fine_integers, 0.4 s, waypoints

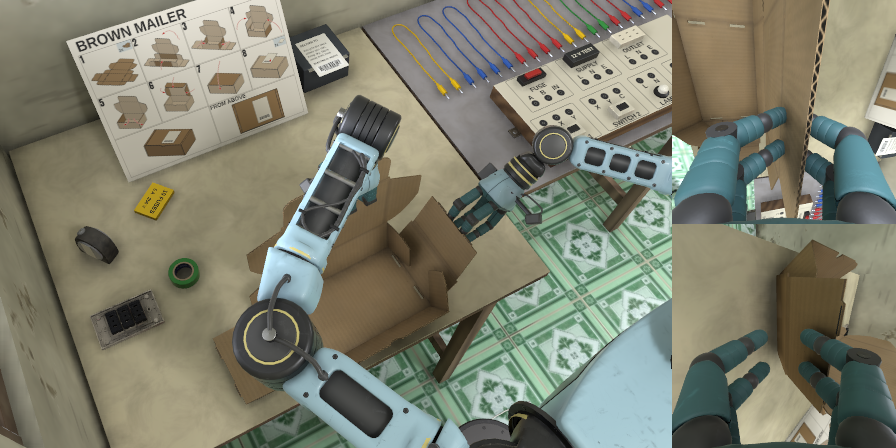R 452 -102 100, 0 76 -65, 1 65 76, 30, tips 18 -23 131, 19 23 131, -19 23 131, -19 -23 131. L 554 96 242, 21 -1 -98, 98 0 21, 0, tips 19 9 128, 19 -4 127, -19 -5 127, -19 8 128. Base. Camera 94 435 1098, 42 -30 -86, -53 -85 3
45199,-10225,9996,-85,-28503,-13189,2954,1826,-2278,13120,1857,2295,13102,-1857,2278,13097,-1857,-2268,13077,55395,9631,24234,21103,21051,2162,0,1851,909,12753,1857,-374,12654,-1857,-474,12694,-1857,785,12799,0,0,0

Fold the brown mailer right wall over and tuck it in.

46646,-9014,10688,-383,-28353,-13630,4348,1826,-3037,13122,1857,3035,13103,-1857,3272,13091,-1857,-3009,13079,55337,9362,23674,21087,21019,2322,0,1848,-617,11987,1857,1902,11145,-1857,1977,11036,-1857,-1833,11094,1,-5,-1
